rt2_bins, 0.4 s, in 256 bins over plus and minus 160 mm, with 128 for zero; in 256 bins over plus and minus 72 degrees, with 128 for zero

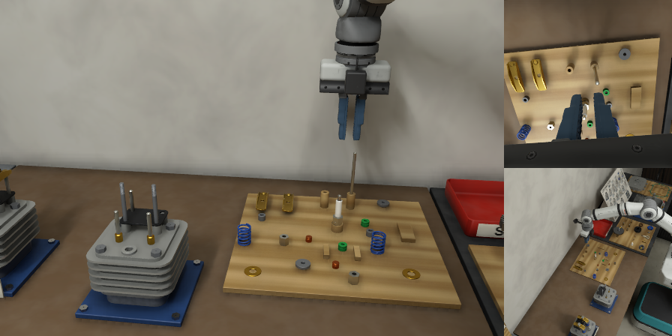R 703 223 161, -1 0 -100, 1 -100 0, 13. Base. Camera -137 285 450, 91 12 -40, 13 -99 0

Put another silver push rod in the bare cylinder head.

0 133 121 116 128 128 128 225 128 128 128
